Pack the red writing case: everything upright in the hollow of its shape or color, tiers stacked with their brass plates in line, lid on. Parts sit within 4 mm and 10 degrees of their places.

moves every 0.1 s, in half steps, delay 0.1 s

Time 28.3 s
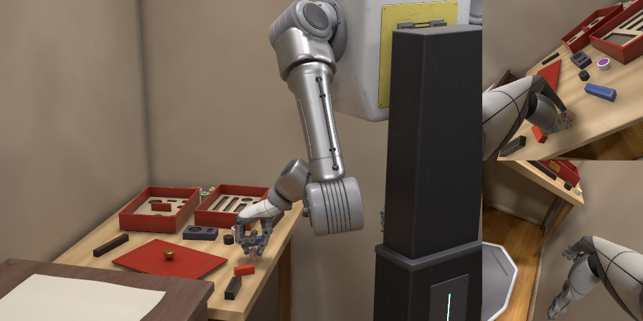C517 R614692695511599492423513563104t509490633i525612635m507613635r489613631e689613629 L504677631496600501598504482006t516466634i517436636m507453580r489456571e542615540

Lt501488496i501511496
Lt501487496i502511496m500500497r500500497
Lt501488497m500500497r500500497
L497490503t501488497m500500497r500500497
L492476508t501488497m500500497r500500497
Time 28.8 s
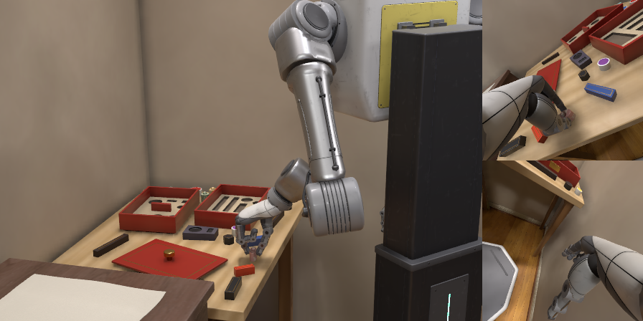C517 R614692695511599492423513563104t509490633i525612635m507613635r489613631e689613629 L504676631496600501598504482004t516465634i518436635m507453574r489456566e542615540

L481450525t501488497m500500497r500499497e488516519
L466426544t501488497m500500497r500499497e479534541
L447424571e462554575
L432438591t501488497m500500497r500499498e448566604
L423464602500502500500e438564619
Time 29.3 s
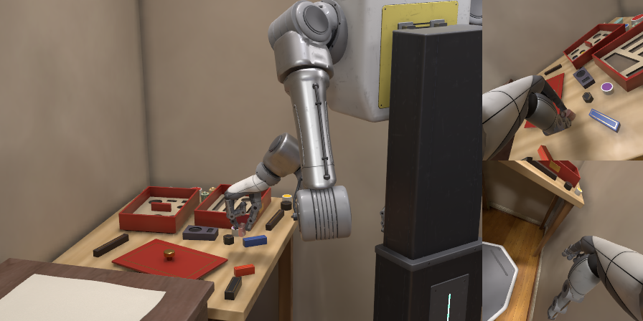C517 R614692695511599492423513563104t509490633i525612635m507613635r489613631e689612629 L494661645496600501598504482004t516465634i518436635m507453570r489455562e535625555

L419486605e433554619
L419496607t501488496m500499499r499499499e431542619
L419496605e430528616
L420498603499502502500e431518610
L419498605e432508606
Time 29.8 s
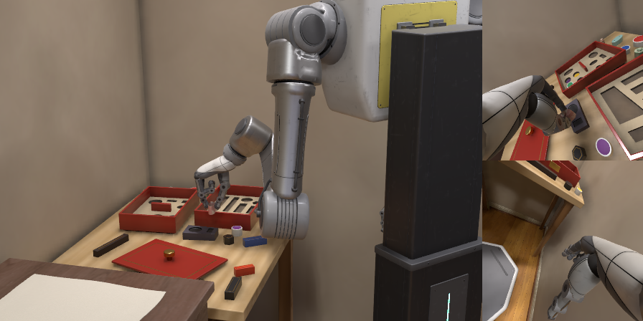C517 R614692695511599492423513563104t509490633i525612635m507613635r489613631e689613629 L473659672496600500598504481005t516465634i518436635m507452568r488454561e517635585

L419498605502502501500e435500605
L419498605e436492601
L420498603e438486598
L421498601e440480597
L425498597501502503500e445474590
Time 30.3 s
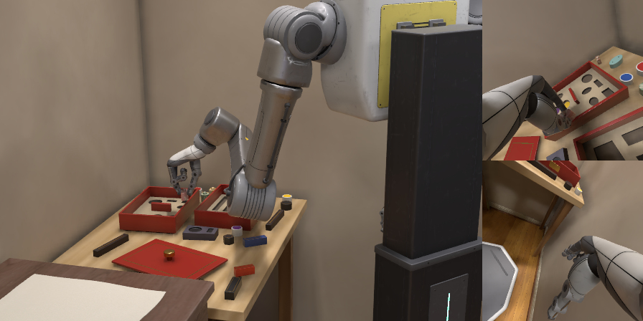C517 R614692696511599492423514563104t509490633i525612635m507613635r489613631e689613629 L452659700496600500598503480005t516465634i518436635m507452568r488454561e501633613

L431498588e452472580
L446502567504502502500
L465508542
L482514518
L494516504
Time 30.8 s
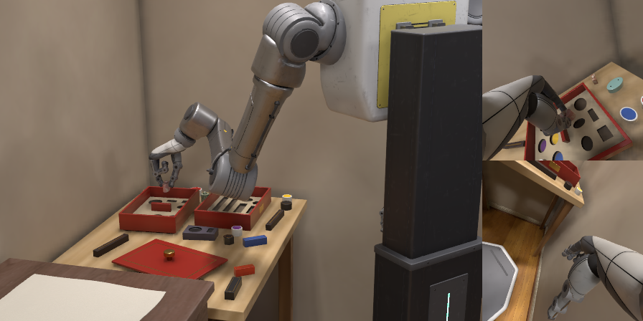C517 R614692696511599492423514563104t509490633i525612635m507613635r489613631e689613629 L440661716496600501598504479005t516465634i518436635m507452568r488454561e493627627

hold
L502504496
hold
hold
hold
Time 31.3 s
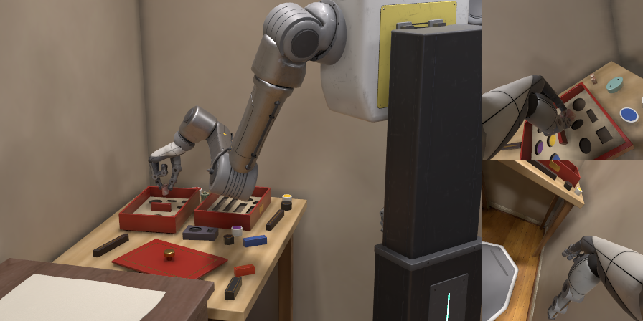C517 R614692696511599492423514563104t509490633i525612635m507613635r489613631e689613629 L440662716496600501598504479005t516465634i518436635m507452568r488454561e493628627

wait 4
L502498496
hold
hold
hold
L501500498
L501506498
L503518497
L503528497
L503536497
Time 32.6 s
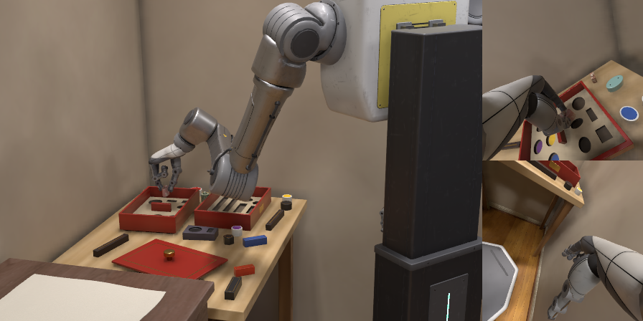C517 R614692696511599492423514563104t509490633i525612635m507613635r489613631e689613629 L441665716496600501598504479005t516465634i518436635m507452568r488454561e494628626

L503540499
L501534498
L501522498
L501510498
hold
